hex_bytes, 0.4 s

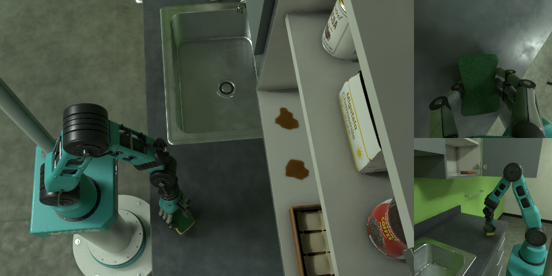R -89 1336 283, 12 92 -36, -73 -17 -67, 44, tips 0 -33 122, 19 27 123, 0 25 124, -19 25 124. Camera 2296, 0 92 38, 100 0 0

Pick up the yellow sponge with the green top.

9E170A44790D8CF5A5BA7800800800800800800800800800800800800
